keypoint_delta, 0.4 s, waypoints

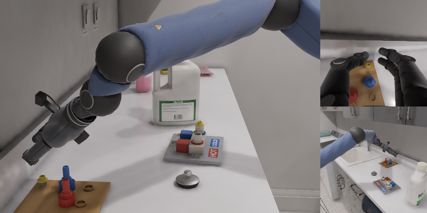R -280 357 838, -64 60 47, 36 -31 88, 25, tips 0 -24 176, 15 23 178, -15 23 178. Base. Camera 469, 0 29 96, 100 0 0

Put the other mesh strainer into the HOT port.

R502572504500498503497501495t500500500i500500500m500500500 B500500500
